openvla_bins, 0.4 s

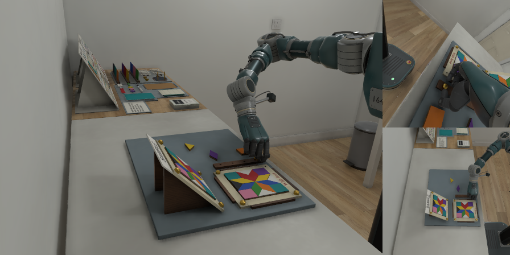R 200 99 978, -3 93 37, 32 36 -88, 14, tips 18 27 106, 18 67 107, 7 43 74, -10 40 66, -21 39 59. Base. Camera 1287, 2 -93 -37

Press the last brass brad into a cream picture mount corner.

128 129 128 128 128 128 20 128 132 128 128 124 128 128 128 128 128 128 128 128 128 128 128 128 128
